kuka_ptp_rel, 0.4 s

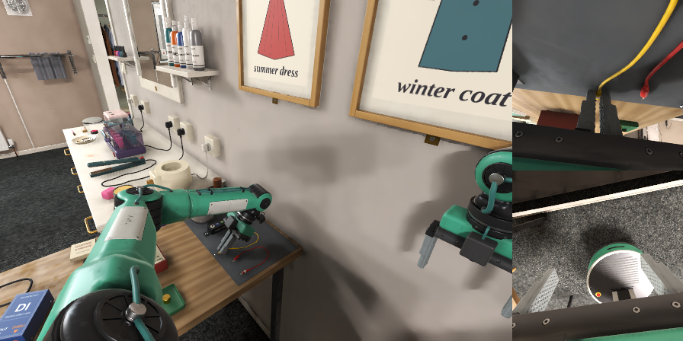R joints 111 3 -102 81 -68 84 -106, 570 98 267, 0 0 -100, 0 -100 0, 110. L joints 51 71 -65 74 78 -115 -5, 415 646 16, -65 8 -75, -12 -99 -1, 7. Torso joints 532. Camera 111 75 631, 55 70 -45, 79 -62 0

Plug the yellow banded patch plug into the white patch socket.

R: PTP_REL {A1 0.05, A2 0.04, A3 0.02, A4 0.14, A5 0.00, A6 -0.02, A7 0.09}
L: PTP_REL {A1 0.25, A2 3.81, A3 2.18, A4 4.47, A5 1.57, A6 1.83, A7 1.37}
L: GRIP(0.4)
